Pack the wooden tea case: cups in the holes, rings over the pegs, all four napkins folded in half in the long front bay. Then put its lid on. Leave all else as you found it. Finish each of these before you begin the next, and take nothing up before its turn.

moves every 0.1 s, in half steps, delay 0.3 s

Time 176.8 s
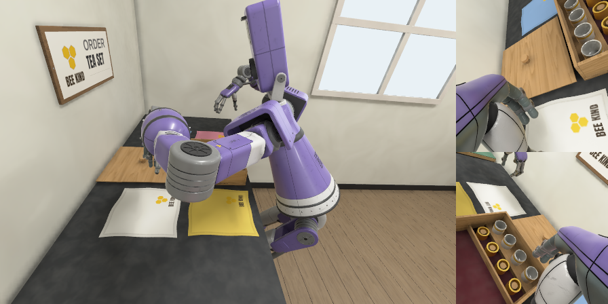C529 R506586532500600500419500441096t515488623i521606624m504606625r487607622e590566564 L442607409495597477556484419047t516484625i524422625m506422626r490459566e491555334

L489518447514434507500e528594504
L492518462514440505500e517584513
L494518474514448505500e513576517
L497514482514456505500e509560519
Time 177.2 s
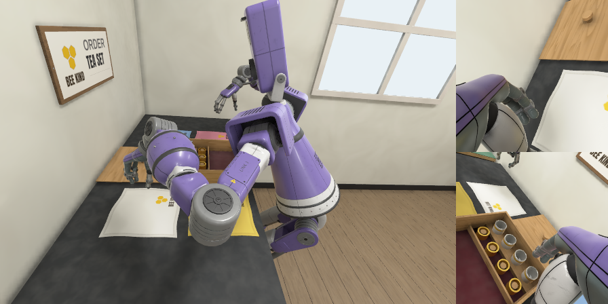C529 R506586532500600500419500441096t515488623i521606624m504606625r487607622e590566564 L438609390500599484592493460047t516484625i524422625m506422626r490459566e502576328

L499510490512468503500e505544518
L500508496508478501500e501530514
L498504498e499514508
L498502500500496500500
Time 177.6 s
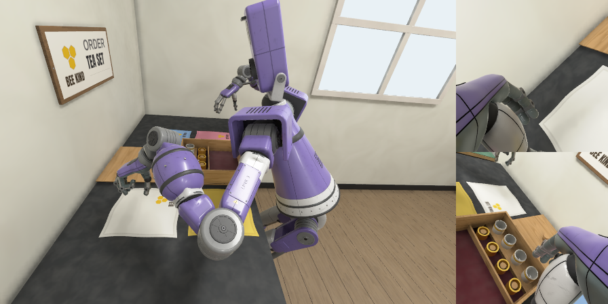C529 R506586532500600500419500441096t515488623i521606624m504606625r487607622e590566564 L436612384501600496600499499047t516484625i524422625m506422626r490459566e505593332

hold
hold
hold
hold
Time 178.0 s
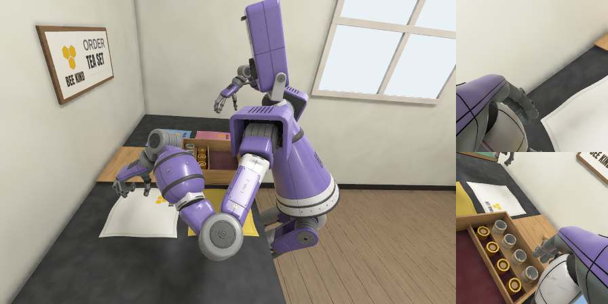C529 R506586532500600500419500441096t515488623i521606624m504606625r487607622e590566564 L436614384500600500600500509047t516484625i524422625m506422626r490459566e505597334

L498500504500502500500 B499500502
L495500510 B499500504
L493500512500502500500 B498500506
L489500517500504500500 B498500508
L487500521500504500500 B497500510
L486498525500504500500 B497500511
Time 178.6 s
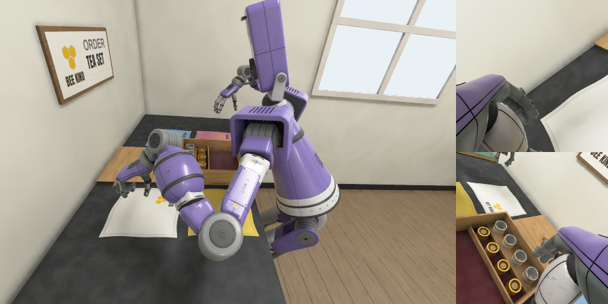C529 R506586532500600500420500441096t515488623i521606624m504606625r487607622e589566564 L436614384500600500600500509047t516484625i524422625m506422626r490459566e505596333

L484498527502506502500 B496501512
L482500531502506502500 B495501514
L482502533500506500500 B495500516
L480500535500506500500 B495500518
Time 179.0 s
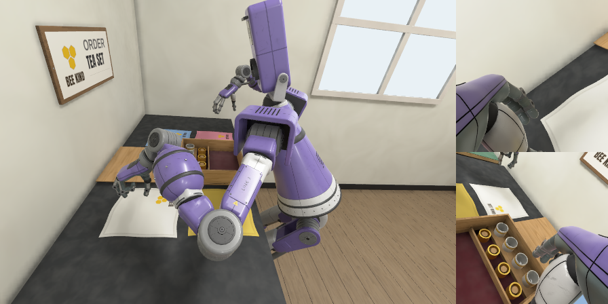C529 R504586530500600500421500438096t515488623i521606624m504606625r487607622e587566564 L436614384501600500600500509047t516484625i524422625m506422626r490459566e505592331

L476500540500508500500 B494501519
L475500542500508500500 B494501519
L475500544502508500500 B494501520
L475500548502510500500 B494500521
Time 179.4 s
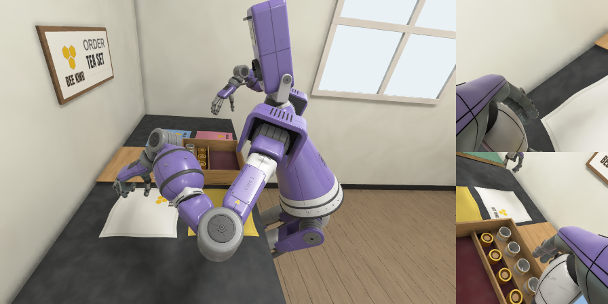C529 R502586526500600500424500435096t515488623i521606624m504606625r487607622e583565564 L436614384500600500600500509047t516484625i524422625m506422626r490459566e505590330

L473500550500510502500 B493500523
L471500550500508502500 B493501523
L471500550500508500500 B493501523
L469500550500510500500 B492501524
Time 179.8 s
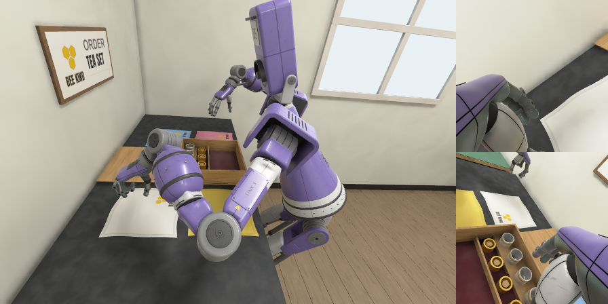C529 R499586520500600500428500430096t515488623i521606624m504606625r487607622e577565564 L436614384501600500600499508047t516484625i524422625m506422626r490459566e504595333

L471500552500510500500 B492500524
L473498552500510502500 B493500524
L471498552500510502500 B493501523
L469500552500510500500 B493501524
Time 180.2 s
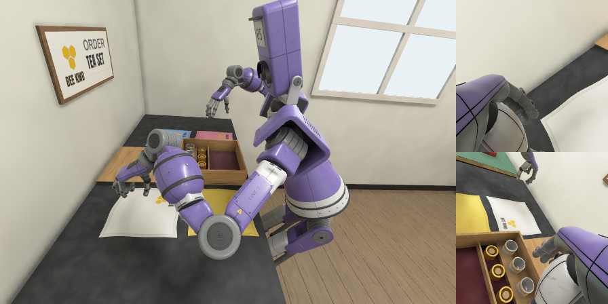C529 R495586513500600500434500424096t515488623i521606624m504606625r487607622e570565563 L436614384501600500600499509047t516484625i524422625m506422626r490459566e506600337

L471502550500510500500 B493501524
L473500548500508502500 B493500522
L473500548500508502500 B493500522
L475500546502508500500 B493501521
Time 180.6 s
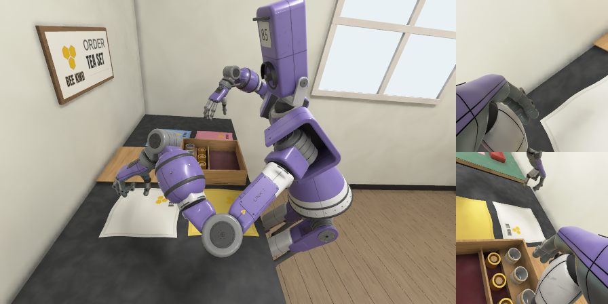C529 R493586506500600500440500420096t515488623i521606624m504606625r487607622e563565561 L436614384501600500600499508047t516484625i524422625m506422626r490459566e507601340

L475500542502508500500 B494501520
L476500540500508500500 B494501519
L478500539500508502500e477492523 B494500518
L480500535500506502500 B495500517
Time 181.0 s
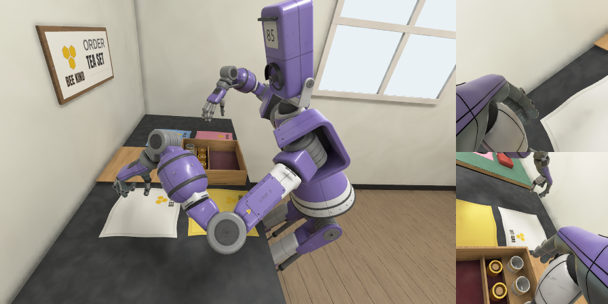C529 R492586501500600500445500417096t515488623i521606624m504606625r487607622e559565560 L436614385500600500600500509047t516484625i524422625m506422626r490459566e509601342

L482500533500506500500 B496500516
L484500529500506500500 B496501513
L486500525500506500500 B496501512
L487500519 B497500510
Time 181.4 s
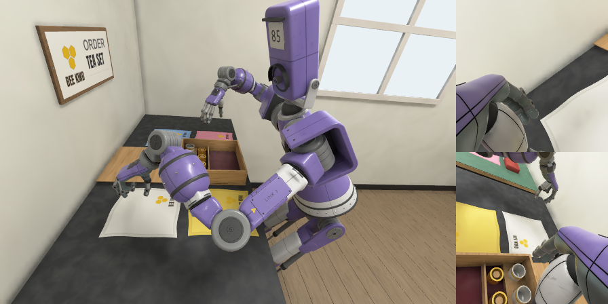C529 R491586495500600500450500414096t515488623i521606624m504606625r487607622e555565558 L436614384500600500600500509047t516484625i524422625m506422626r490459566e512600343

L489498519500502500500 B497500509
L491500517500504500500 B498500507
L495500510 B498500505
L496500504 B499500503
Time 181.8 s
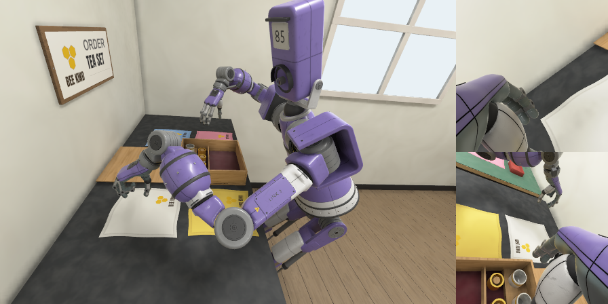C529 R490586491500600500453500412096t515488623i521606624m504606625r487607622e552565557 L436614384500600500600500509047t516484625i524422625m506422626r490459566e513600345

L498500502
hold
hold
hold
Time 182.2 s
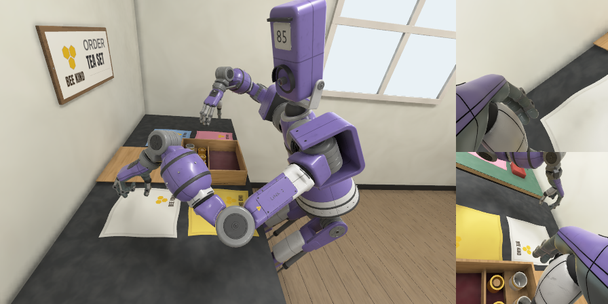C529 R490586490500600500454500411096t515488623i521606624m504606625r487607622e550566556 L436613384500600500600500509047t516484625i524422625m506422626r490459566e514599345

hold
L500500500t499503500i500497501m500499500r500501501
Lt499511501i499490502m499492501r500502512
Lt499520500i498480501m499482501r498493536
Lt500521499i497480499m498478500r497458553
Lt501518498i498484497m498480499r495441543
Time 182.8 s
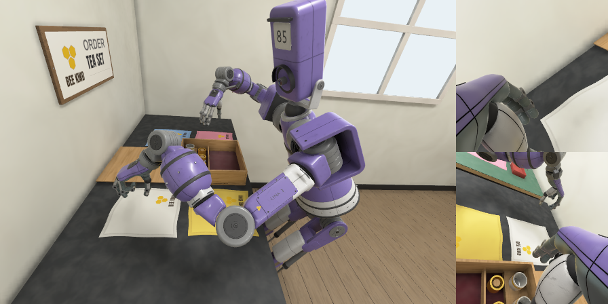C529 R490586490500600500454500411096t515488623i521606624m504606625r487607622e550566556 L436614384500600500600500509049t515485625i524420626m506421626r490460566e514599346

Lr499448519
Lt500505499r502475502
Lr501486498
Lr500491499
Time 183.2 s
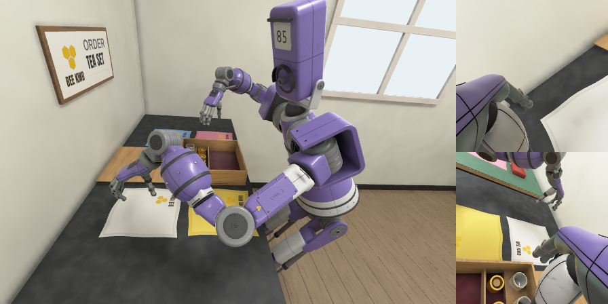C529 R490586490500600500454500411096t515488623i521606624m504606625r487607622e550566556 L436614384500600500600500509096t515511623i521396625m504395626r486408624e514599346

Lr500493499
Re494514498
Re488526497
R496500494500502500500t500505501i500495501m500495500r500495500e486520497 L500502500t500490501i500505501m500505499r500505500
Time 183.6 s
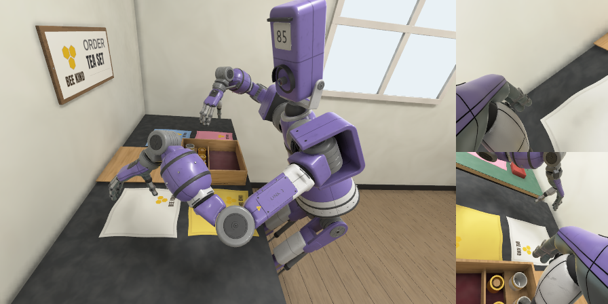C529 R490586490500600500454500411096t515488623i521606624m504606625r487607622e550566556 L436614384500600500600500509096t515512623i521395624m504394626r487394622e514599346

R487504485500506500500t500510501i500490501m500489500r500489500e476514494 L500508500t500485501i500510501m500510499r500511500
R474506474500510500500t500511501i500488501m500488500r500488500 L500512500t500485501i500512501m500511500r500511500
R461510458500516500500t500513500i500488500m500488500r500488500 L500520502t500494500i500511500m500513500r500511500
R453512447500520500500t500503500i500499500m500499500r500494500 L498522502t500495500i500504500m500506500r500504500
